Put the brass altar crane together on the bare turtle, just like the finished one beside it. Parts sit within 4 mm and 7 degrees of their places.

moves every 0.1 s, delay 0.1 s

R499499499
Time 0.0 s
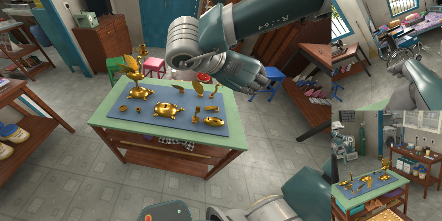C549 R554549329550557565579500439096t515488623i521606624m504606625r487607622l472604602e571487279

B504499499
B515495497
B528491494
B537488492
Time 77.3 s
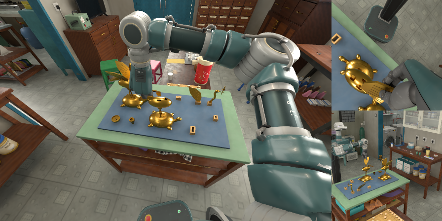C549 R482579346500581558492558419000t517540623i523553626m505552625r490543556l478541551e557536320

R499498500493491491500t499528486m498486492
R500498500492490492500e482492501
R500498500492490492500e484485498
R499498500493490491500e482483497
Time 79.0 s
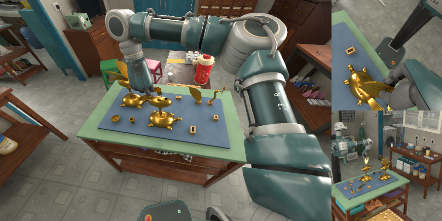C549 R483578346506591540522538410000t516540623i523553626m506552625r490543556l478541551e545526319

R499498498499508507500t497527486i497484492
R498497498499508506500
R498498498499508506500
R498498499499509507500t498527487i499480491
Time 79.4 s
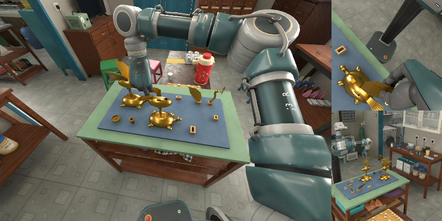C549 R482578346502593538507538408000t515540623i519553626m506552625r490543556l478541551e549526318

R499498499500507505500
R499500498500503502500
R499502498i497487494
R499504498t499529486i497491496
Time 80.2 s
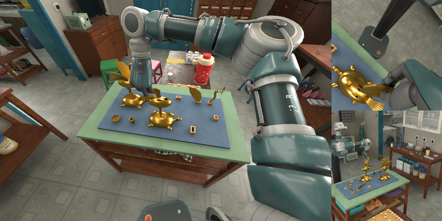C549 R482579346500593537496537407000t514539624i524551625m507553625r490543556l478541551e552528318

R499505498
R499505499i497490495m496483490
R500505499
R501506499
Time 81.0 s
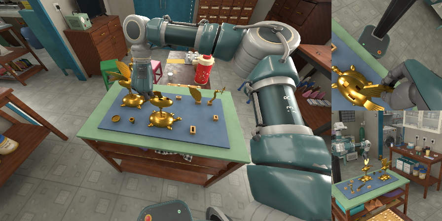C549 R482583346500593537496537407000t513540624i524551625m508554626r490543556l478541551e553530319

Rt504528486i497488495
hold
hold
Rt504528486i497490495
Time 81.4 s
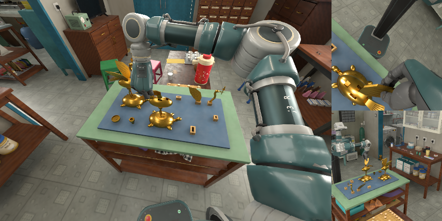C549 R482582346500593537496537407000t513540624i524551625m507554626r490543556l478541551e553530319

hold
hold
hold
Rt505528486i496490496m497482489
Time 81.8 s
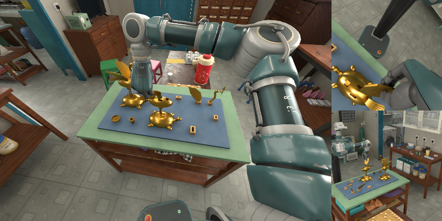C549 R482582346500593537496537407000t514540623i525551625m508554626r490543556l478541551e553530319

hold
R500499499
R500496500
R499493500i496488495
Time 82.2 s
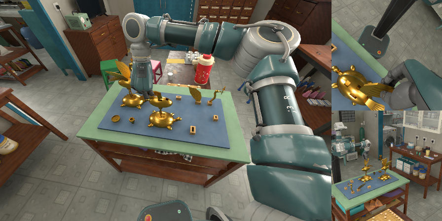C549 R482582346500593537496537407000t514540623i525552625m507554626r490543556l478541551e553530319

R499494499
hold
hold
hold
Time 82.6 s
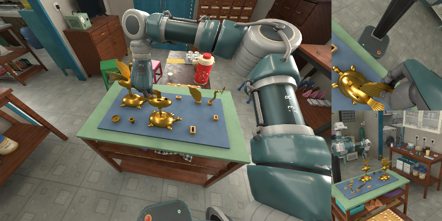C549 R483580346500593537496537407000t515540623i526552626m507553625r490543556l478541551e553529319

Rt505528487
hold
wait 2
Rt505528486i495487494
hold
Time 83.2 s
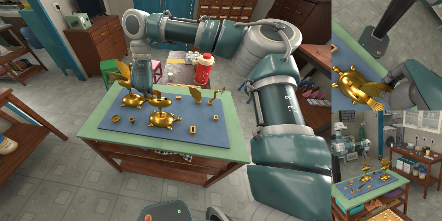C549 R483580346499593537496537407000t515540624i526552626m507553625r490543556l478541551e553529319

hold
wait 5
Rt506528486i495486494
hold
hold
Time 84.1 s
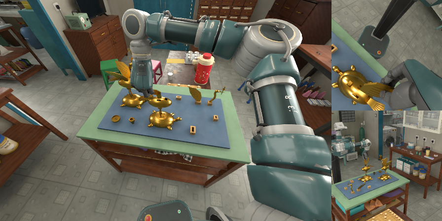C549 R483580346499593537496537407000t515540624i526552625m507553625r490543556l478541551e553529319

R499499498500502502500
R499499498500503504500
R500499498500504505500
R500499498501504505500
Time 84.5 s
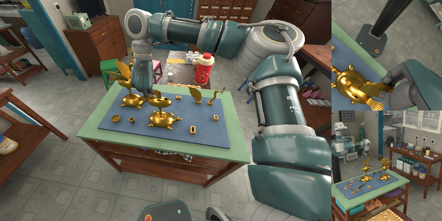C549 R482580346497593537492537407000t516540624i527552625m507553625r490543556l478541551e554530319

R500499498501504505500
R500499498500504505500t507529486i493486494
hold
R499499498500501501500
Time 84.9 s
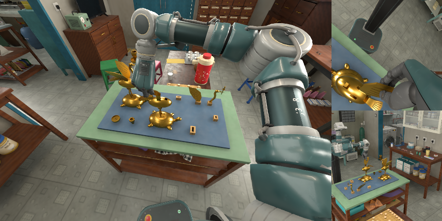C549 R483580346493592538484536408000t516540624i527552626m507553625r490543556l478541551e559531318

Ri493484493
hold
hold
R500500499501498498500i498479490m499487492
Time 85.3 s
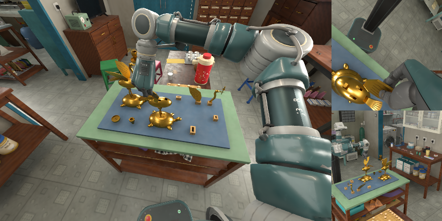C549 R482580345493592538483536408000t518540624i519554626m506550624r490543556l478541551e559531318

R500501499502497497500t503528486m499490494
R499502499t499527486i499478489m500493496
R499504498501499499500t497528486i495480491m501495498
R500505498
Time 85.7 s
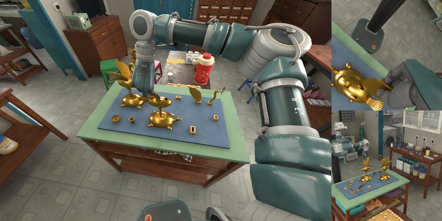C549 R483581346494592539487538408000t523540624i524554626m506548623r490543556l478541551e558531318

R500505499t495528486i495481491m498492495
R500505499
R500506499e500500500
R500506499t494528486m498493496
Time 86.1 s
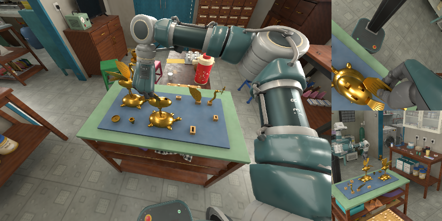C549 R483583346494592539487538408000t523540624i524554626m507548623r490543556l478541551e558532318

R500505499
R500505499
R500504499t494528486m501494497
R499504498
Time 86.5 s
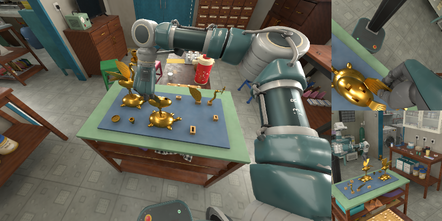C549 R483586346494592539487538408000t521540624i524554626m504548623r490543556l478541551e559532318

R499503498t493528485m501495497
hold
hold
Rt492529485m499493496
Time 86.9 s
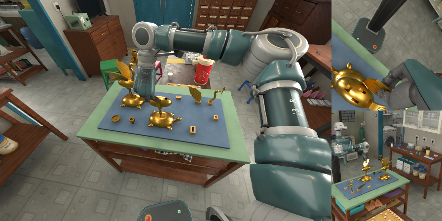C549 R483587345494592539487538408000t520540624i524554626m507549624r490543556l478541551e559533318

hold
hold
R499494499500499499500
R499487500501497498500
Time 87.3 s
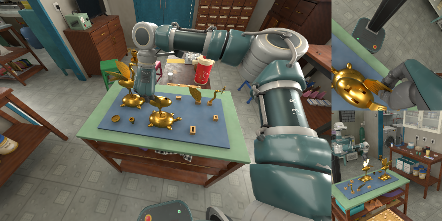C549 R483587345494592539487538408000t519539624i524553626m507550624r490543556l478541551e559533318

R498484500501494496500
R497485500502492495500t492529485i496483492m498492496
R497489501502490494500
R497493501503489493500
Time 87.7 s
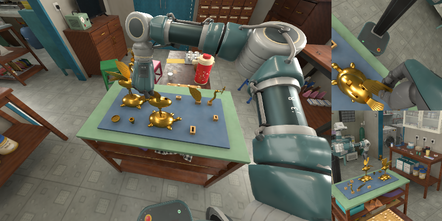C549 R483581346495592540498540408000t518540624i522553626m506551624r490543556l478541551e556530318

R498496500502493495500t494527486i497481491m499490495
hold
hold
Rt499527487i495489495m500485492
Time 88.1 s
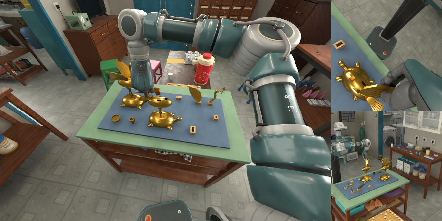C549 R482580347497591541508541409000t510540623i526549624m505555627r490543556l478541551e552529319

Rt505526488i496495498m500481490
Rt510525489i497498499m501479488
Rt511525489i497493496
Rt511524489i497490495m499478488
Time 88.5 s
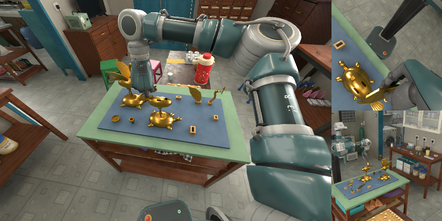C549 R482580347497591541508541409000t505543622i523548624m506556627r490543556l478541551e552529319

hold
Rt512525489i497489495m499478487
Rt513525489i496491496
hold
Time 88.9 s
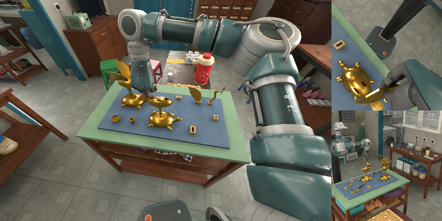C549 R482580347497591541508541409000t506543622i524547624m506556627r490543556l478541551e552529319

Rt514526488i497490495
Rt515526489i498487494
hold
Rt515524490i496491496m498481489r500500499
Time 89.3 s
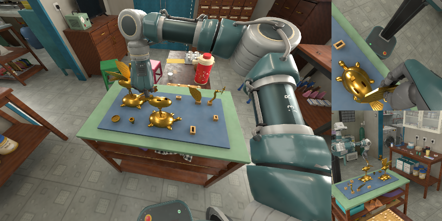C549 R482580347497591541508541409000t507542622i524548624m506556627r490543556l478541551e552529319

R500499498500502502500t515519493i498492497m499484491l500501500
R501498497500504504500t516515495i499494497m498485492
R502498497500505505500t514513496e510499498
R502497497500505505500t511512496i497494497m495486492
